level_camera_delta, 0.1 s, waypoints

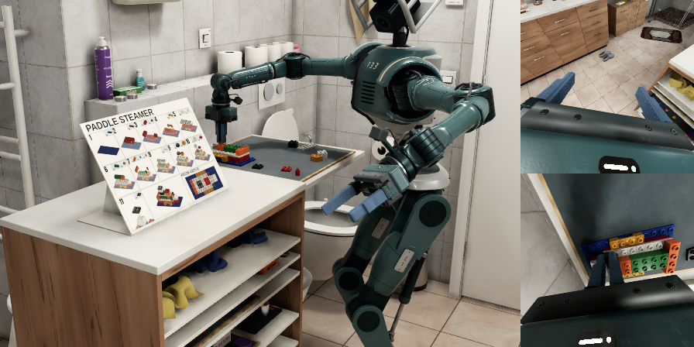R -142 559 2189, -1 100 -1, 85 1 -53, 8. L 149 408 1065, -80 47 -38, -29 25 92, 110. Base. Camera 1506, 0 30 95, 100 0 0

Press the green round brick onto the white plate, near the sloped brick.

R501514500501500498493 L498500500500500500500 B500500500
